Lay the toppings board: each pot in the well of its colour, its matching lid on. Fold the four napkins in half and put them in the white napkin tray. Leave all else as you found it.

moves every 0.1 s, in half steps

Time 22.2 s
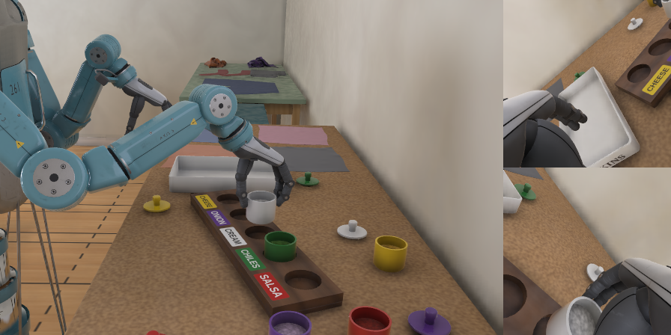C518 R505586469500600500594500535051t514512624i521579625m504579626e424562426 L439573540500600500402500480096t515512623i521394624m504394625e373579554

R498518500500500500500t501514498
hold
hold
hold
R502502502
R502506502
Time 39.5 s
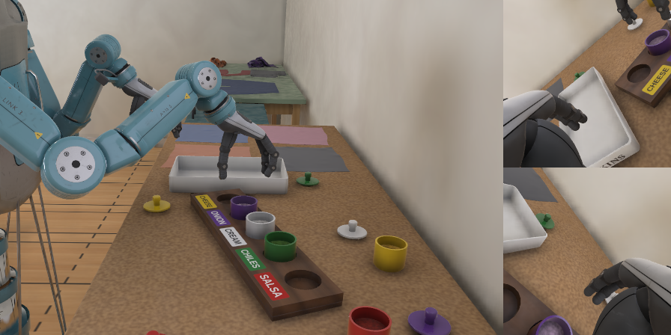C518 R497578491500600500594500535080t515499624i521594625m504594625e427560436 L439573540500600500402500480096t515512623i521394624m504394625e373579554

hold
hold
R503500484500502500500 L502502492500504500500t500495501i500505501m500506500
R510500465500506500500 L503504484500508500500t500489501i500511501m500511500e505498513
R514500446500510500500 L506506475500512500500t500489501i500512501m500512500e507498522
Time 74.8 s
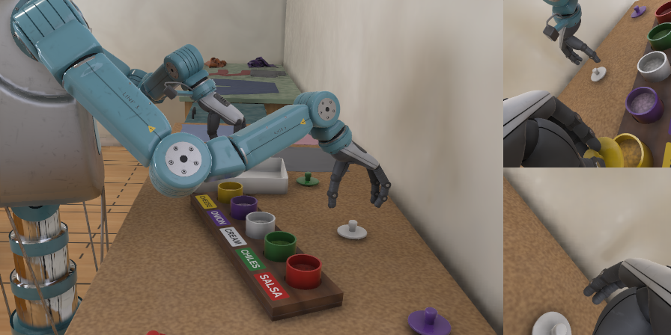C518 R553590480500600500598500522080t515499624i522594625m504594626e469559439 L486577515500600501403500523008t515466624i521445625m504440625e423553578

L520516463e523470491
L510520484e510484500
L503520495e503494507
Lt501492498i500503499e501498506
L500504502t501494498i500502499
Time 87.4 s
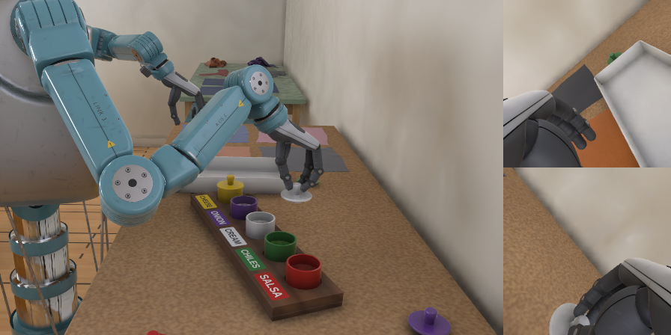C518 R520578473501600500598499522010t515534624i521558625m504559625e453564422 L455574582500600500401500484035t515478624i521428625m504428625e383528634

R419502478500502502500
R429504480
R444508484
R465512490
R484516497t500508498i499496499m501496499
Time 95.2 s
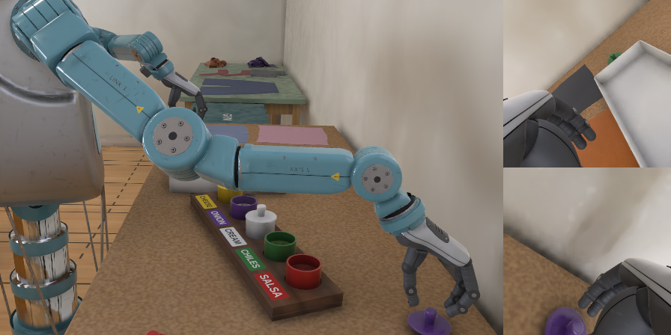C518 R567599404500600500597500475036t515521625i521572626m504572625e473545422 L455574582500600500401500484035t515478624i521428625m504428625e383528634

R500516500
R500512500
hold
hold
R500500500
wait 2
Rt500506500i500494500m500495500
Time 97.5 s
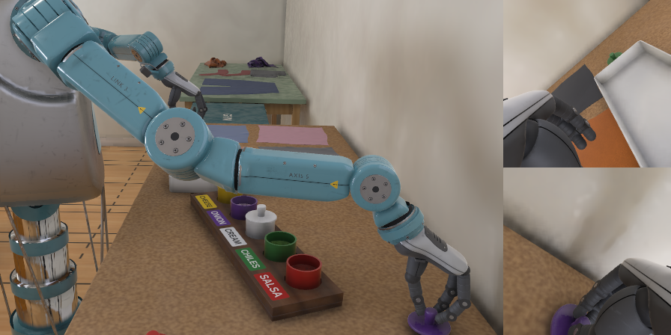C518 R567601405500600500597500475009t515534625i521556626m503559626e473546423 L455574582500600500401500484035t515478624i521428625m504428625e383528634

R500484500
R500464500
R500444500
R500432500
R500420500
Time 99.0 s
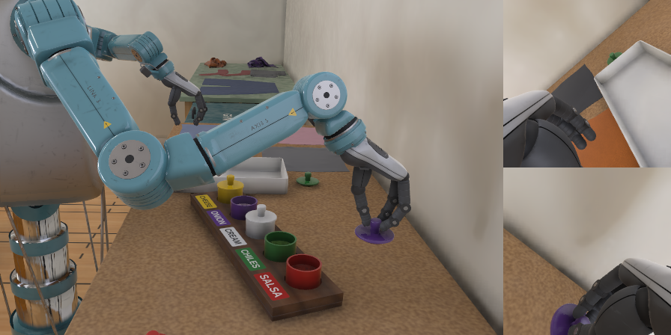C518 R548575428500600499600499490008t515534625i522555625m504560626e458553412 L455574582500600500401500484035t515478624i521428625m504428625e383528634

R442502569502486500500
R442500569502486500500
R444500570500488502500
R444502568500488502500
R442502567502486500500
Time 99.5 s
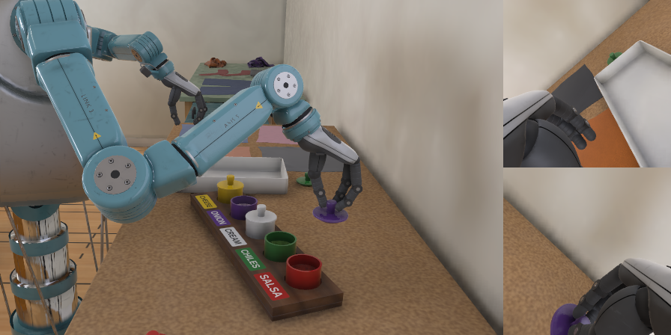C518 R533575446500600499600500502008t515534625i522556625m504560626e452559413 L455574582500600500401500484035t515478624i521428625m504428625e383528634

R442500569502486500500
R442500569502486502500t501509498i499496499
R444500568500486502500t501510497i499495498
R444500568500488500500t501511497i499494498
R442500567500488500500t501512496i499493498m500493497e499512514
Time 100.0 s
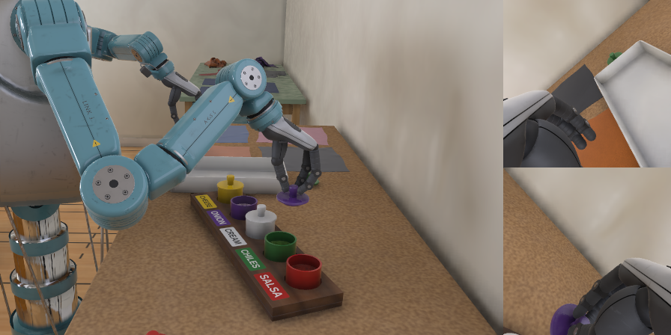C518 R518575465501600499599499514009t515534625i521556625m504559626e449563416 L455574582500600500401500484035t515478624i521428625m504428625e383528634

R442500567502486502500
R442500567502486502500
R444500568500486500500
R444502568500486500500
R448504562502488502500
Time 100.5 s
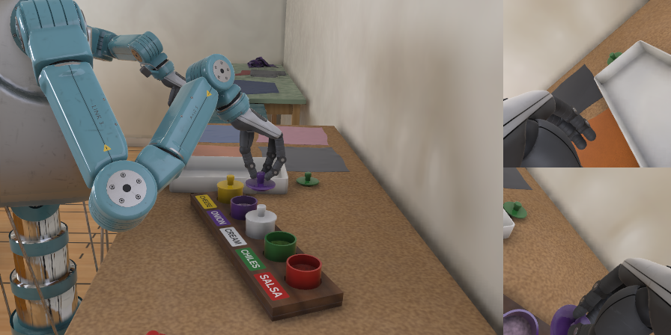C518 R503575483501600500596499526008t515534625i521556626m503559626e450567423 L455574582500600500401500484035t515478624i521428625m504428625e383528634

R458512550502490502500
R472520535500494500500
R484526517t500510497i500495498m501494497
R493526505t500509498
R500516500
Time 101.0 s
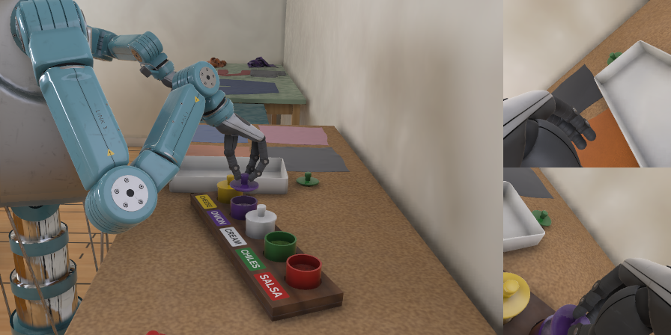C518 R496580491500600500595500531008t515534625i521555626m504559626e448570426 L455574582500600500401500484035t515478624i521428625m504428625e383528634

Ri499496499m501495498
Rt500510497
R500500500
hold
R500502500
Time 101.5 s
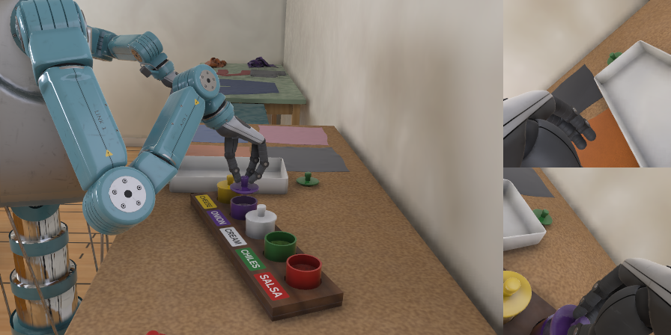C518 R496581491500600500595500531009t515534625i521556626m504559626e447570426 L455574582500600500401500484035t515478624i521428625m504428625e383528634

R500504500
R500508500
R500512500
R500514500
R500516500
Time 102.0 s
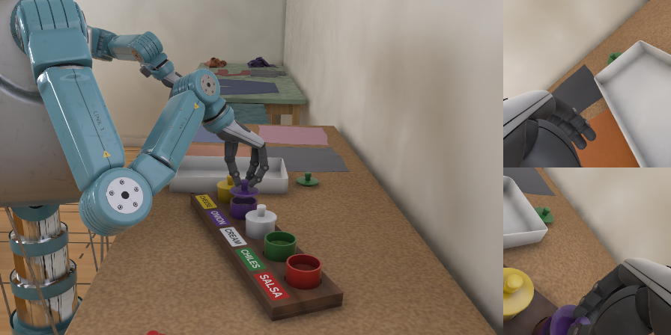C518 R496584491500600500595500531009t515534625i521556626m504559626e446570425 L455574582500600500401500484035t515478624i521428625m504428625e383528634

R500516500
R500516502
R500516500
R500514500
R500510500
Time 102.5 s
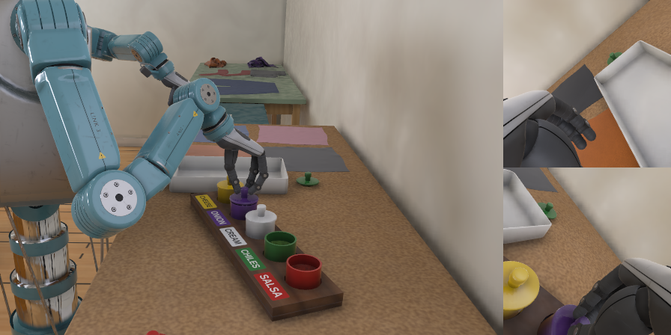C518 R496588491500600500595500531009t515534625i521556626m504559626e443571424 L455574582500600500401500484035t515478624i521428625m504428625e383528634

R500508500
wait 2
Rt500508498i500497499m500496498
Rt500503499i500499499m500499499
Rt500499500i500501500m500501500
Rt500499500i500501500m500501500
Rt500498500i500502500m500502500
Rt500498500i500503500m500502500
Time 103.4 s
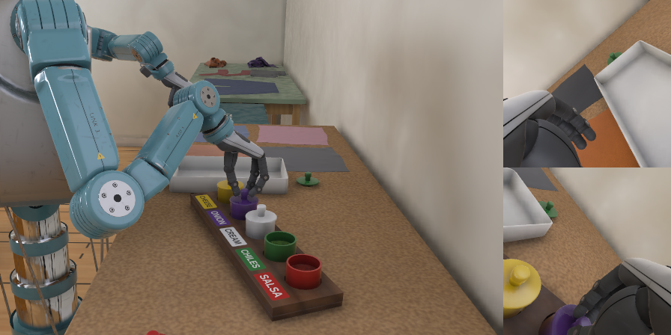C518 R496589491500600500595500531013t515531625i521558626m504561626e443571424 L455574582500600500401500484035t515478624i521428625m504428625e383528634

Rt500494500i500508500m500506500
Rt500491500i500513500m500510500
Rt500491500i500513500m500510500
Ri500508500
hold
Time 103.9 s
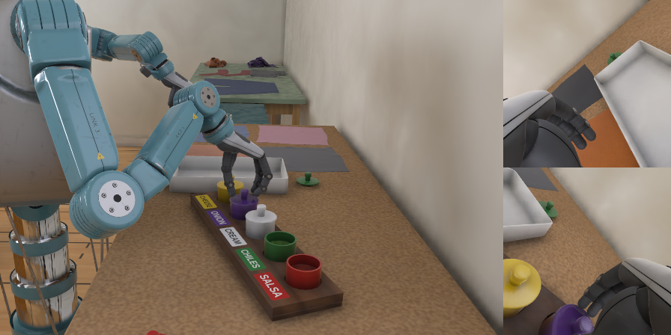C518 R496589491500600500595500531036t515521625i521572626m504573626e443571424 L455574582500600500401500484035t515478624i521428625m504428625e383528634

Rt500499499m500500499
hold
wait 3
R500484500
R500466500
R503450505
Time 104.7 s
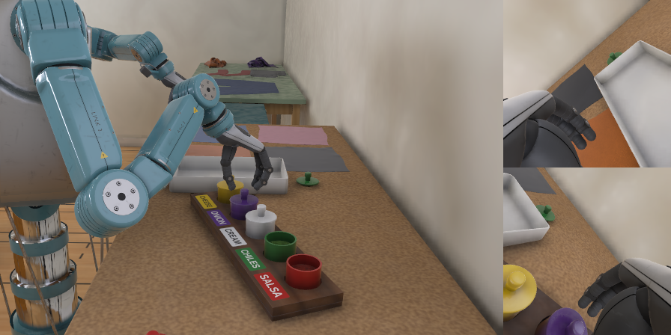C518 R496584491500600500595500531036t515521624i521572626m504572625e445571425 L455574582500600500401500484035t515478624i521428625m504428625e383528634

R508446512500498500500
R519460533500494500500
R533480554500490502500
R542496569500488500500
R545502573500486500500
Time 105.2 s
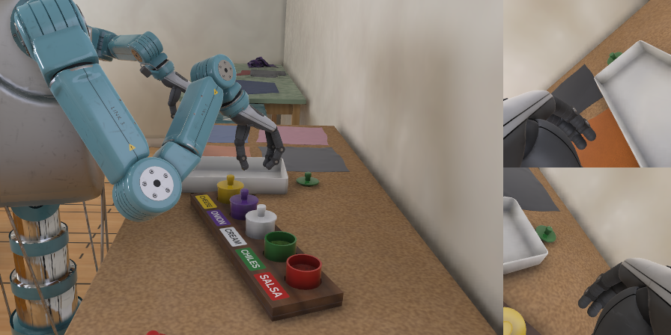C518 R504577503500600500593500538036t515521624i521572626m504572625e456569437 L455574582500600500401500484035t515478624i521428625m504428625e383528634

R545506575500486500500
R547506576502486498500
R547506576502486498500
R547506576500486500500
R547506576500486500500
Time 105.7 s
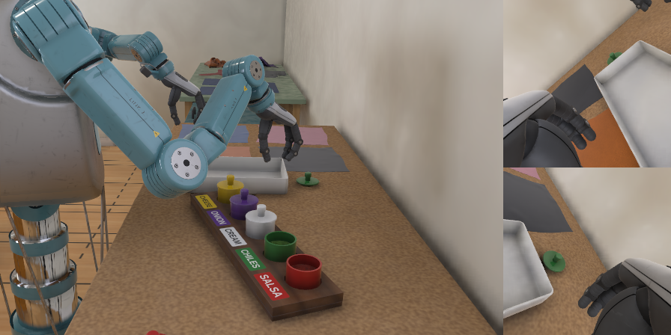C518 R517579523499600499587501549036t515521624i521572626m504572625e465565453 L455574582500600500401500484035t515478624i521428625m504428625e383528634

R547506578502488498500
R547508578502488498500
R547508576500486498500
R547506576500486498500
R547506576502486498500e532450550
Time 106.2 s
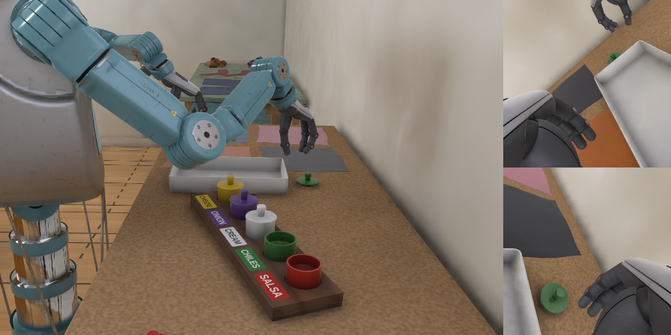C518 R529580543499600499580501559036t515521624i521572626m504572625e472557470 L455574582500600500401500484035t515478624i521428625m504428625e383528634

R545510573502486498500e530444552
R545514567502488498500e518448557
R530524552502492498500
R518534531
R508536512
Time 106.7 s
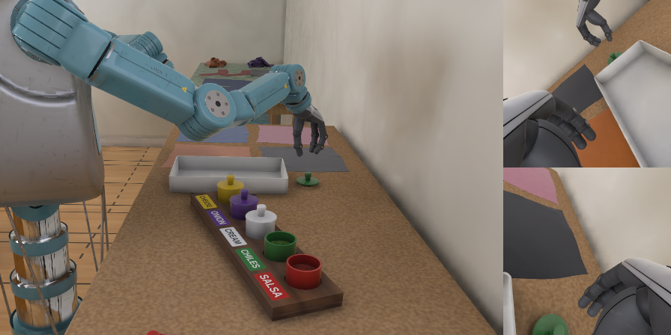C518 R537586556500600499576501565036t515521624i521572626m504572625e476546482 L455574582500600500401500484035t515478624i521428625m504428625e383528634

R503530503
R500518500
R500506500500498500500
hold
R500500498500500500500
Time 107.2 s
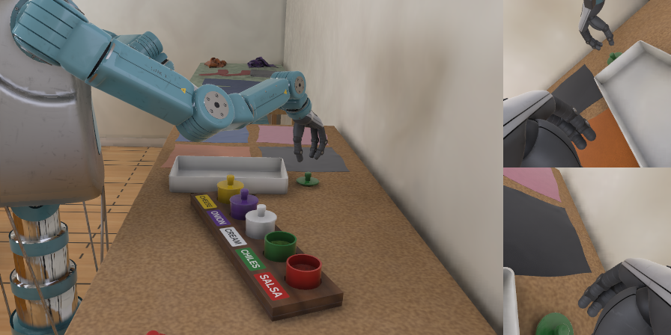C518 R538589556500600500575500566036t515521624i521572626m504572625e476547483 L455574582500600500401500484035t515478624i521428625m504428625e383528634

hold
hold
R502506500
R502514500
R502522502
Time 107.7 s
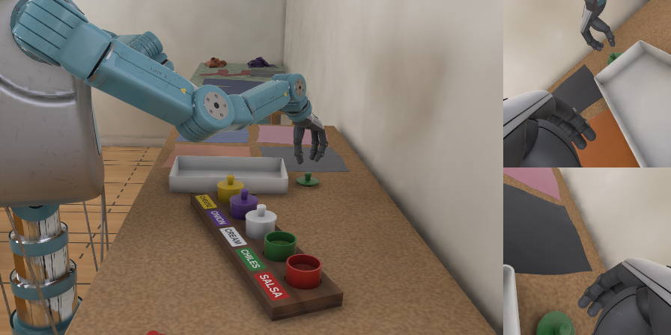C518 R538591556500600500575500566036t515521624i521572626m504572625e475547483 L455574582500600500401500484035t515478624i521428625m504428625e383528634

R503528503
R504532501
R502534500
R500532500
R500526500
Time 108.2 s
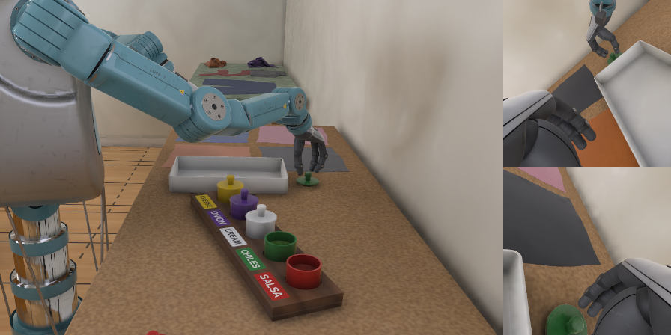C518 R538599556500600500575500566036t515521624i521572626m504572625e474548485 L455574582500600500401500484035t515478624i521428625m504428625e383528634

R502518500
R502512500
hold
R500502500
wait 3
Rt500504500i500494499m500496500
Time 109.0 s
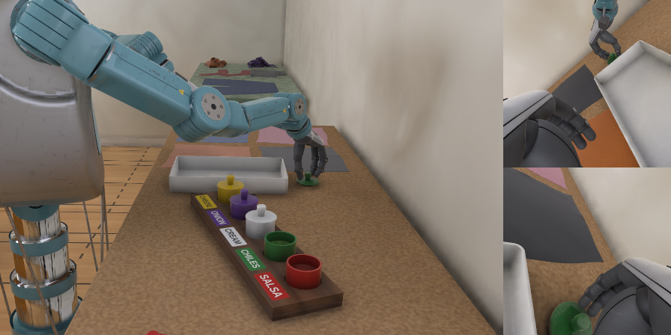C518 R539601556500600500575500566036t515521624i521572626m504572625e474548486 L455574582500600500401500484035t515478624i521428625m504428625e383528634

hold
Ri500494500m500496501
Rt500503500i500496500m500496500
Rt500503500i500496500m500495500
Rt500503500i500495500m500495500
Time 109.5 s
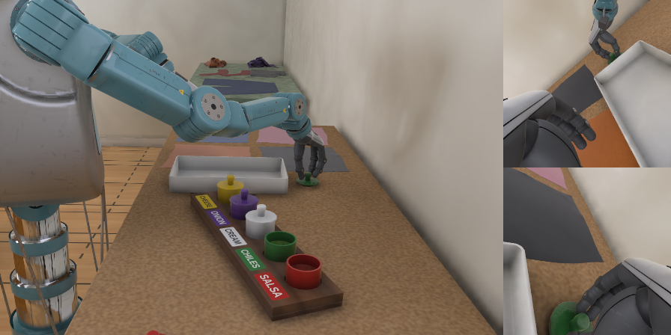C518 R539601556500600500575500566023t515526624i521564625m504565625e474548486 L455574582500600500401500484035t515478624i521428625m504428625e383528634

Rt500503500i500496500m500495500
Rt500504500i500496500m500495500
Ri500495500m500495500
Rt500504500i500495500m500495500
Rt500504500i500495500m500495500
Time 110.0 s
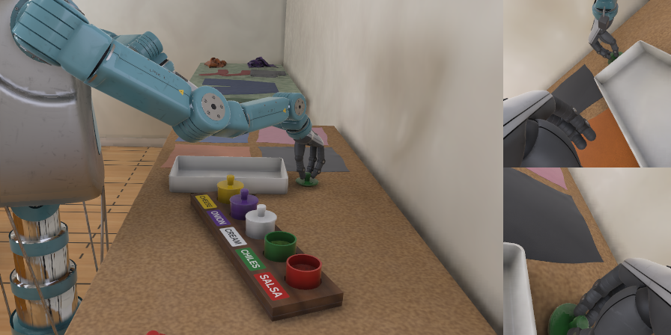C518 R539601556500600500575500566012t515530624i521558626m504558626e474548486 L455574582500600500401500484035t515478624i521428625m504428625e383528634

Rt500499500i500500499m500494500
Rt500502499i500497499m500499499
Rt500507498i500495498m500499498
Rt500509498
hold
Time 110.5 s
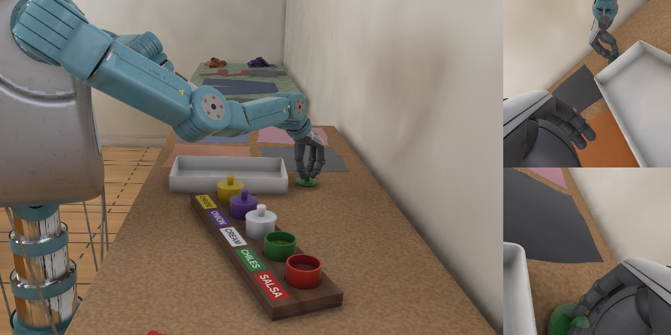C518 R539601556500600500575500566011t515531624i522557625m504557625e474548486 L455574582500600500401500484035t515478624i521428625m504428625e383528634

Rm500498499
Rt501507498
Ri499495498
Rt501508498
Rm501497499
R500496500
R500484500
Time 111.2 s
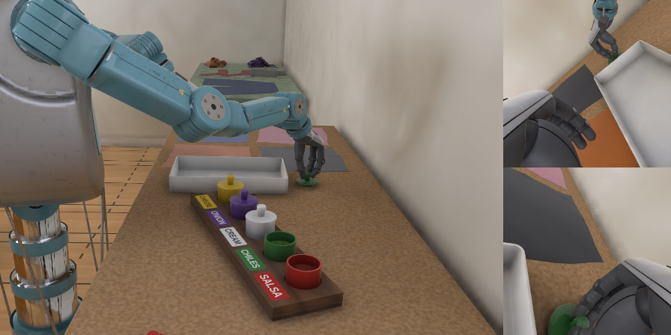C518 R539601556500600500575500566010t515531624i521557625m504557625e474548485 L455574582500600500401500484035t515478624i521428625m504428625e383528634

R500466500i499494498
R500446500t501509498
R500432500
R500424498
R497424493
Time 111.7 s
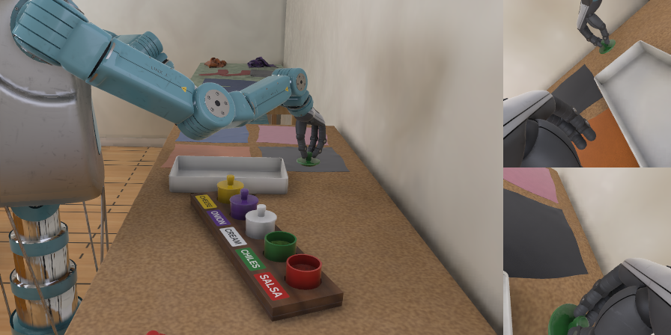C518 R539585556500600500575500566010t515532624i521557625m504557625e476546483 L455574582500600500401500484035t515478624i521428625m504428625e383528634

R495436476500504500500
R491456457500508500500t502510497i500493498
R487480436500510502500
R484494423500512502500
R481500416500514502500
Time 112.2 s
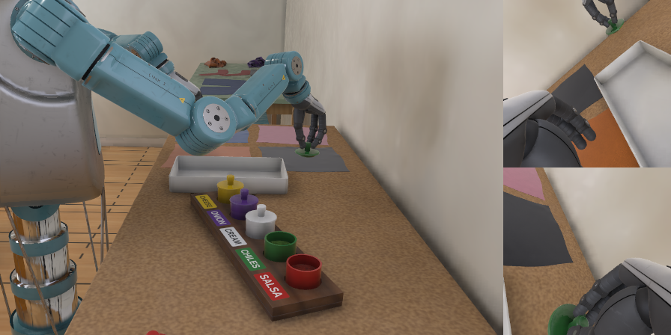C518 R535577541500600500581500559010t516532624i521557626m504557625e477550472 L455574582500600500401500484035t515478624i521428625m504428625e383528634

R482500414500514500500
R481502416500512500500e492524425
R481502416500512502500
R482502414498514502500
R482502414498514502500
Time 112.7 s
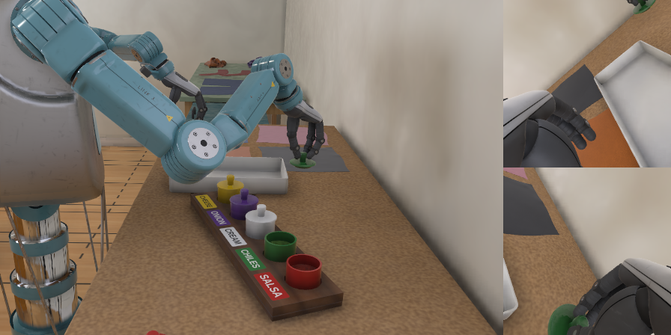C518 R530577519501600500587499549010t516532624i521557626m504557625e474557452 L455574582500600500401500484035t515478624i521428625m504428625e383528634

R482502414500514502500
R484500415500514502500
R484500415500514502500
R483500417500512500500
R481500416500512500500
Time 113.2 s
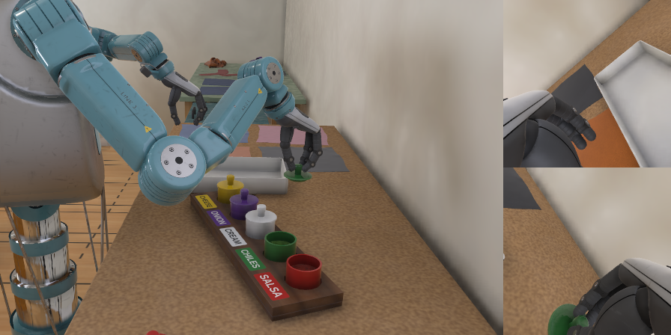C518 R525577497501600501592499538010t516532624i521557626m504557625e467560434 L455574582500600500401500484035t515478624i521428625m504428625e383528634

R482500414498514502500
R482500414498514502500
R481500416500514500500
R481500416500514500500
R481502416500514502500
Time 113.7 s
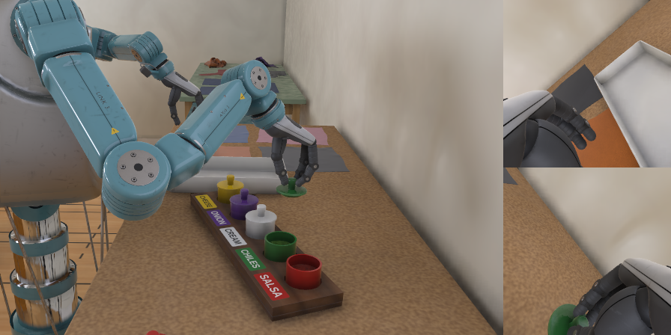C518 R520577474500600500597499526010t516532624i521557626m504557625e457558416 L455574582500600500401500484035t515478624i521428625m504428625e383528634

R483500417500514502500
R484500415498514500500
R483500417498512500500
R483502419500512502500
R486508432500512502500
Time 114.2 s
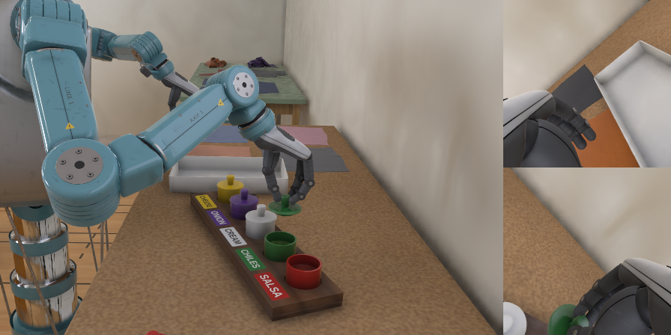C518 R515577452500600501599500514010t516532624i521557626m504557625e443553402 L455574582500600500401500484035t515478624i521428625m504428625e383528634

R488514450498508500500
R493520474498504500500
R498520489
R500514498
R500506500
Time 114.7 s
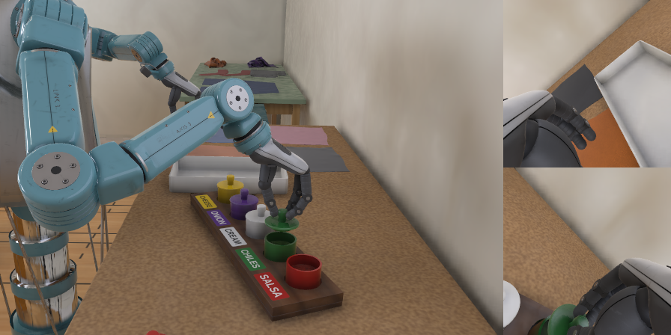C518 R514581447500600500599500512010t516532624i521557626m504557625e436555400 L455574582500600500401500484035t515478624i521428625m504428625e383528634

hold
hold
R500502500
R500506500
R500510500
R500514500
